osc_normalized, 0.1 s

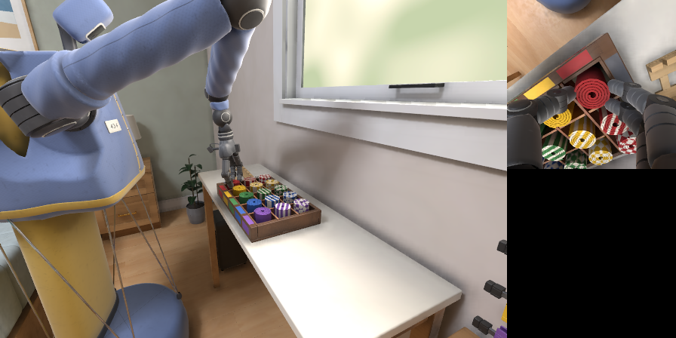R 551 20 77, 10 -2 -100, 37 93 2, 44, tips 0 -34 176, 15 32 178, -15 32 178. Base. Camera 530 -929 434, 11 94 -31, 99 -12 -3

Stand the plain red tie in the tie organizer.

[0.000, 0.000, -0.003, 0.000, 0.000, 0.000, 0.62, 0.000, -0.027, 0.006, 0.000, 0.023, 0.004, 0.000, 0.024, 0.005, 0.000, 0.000, 0.000]
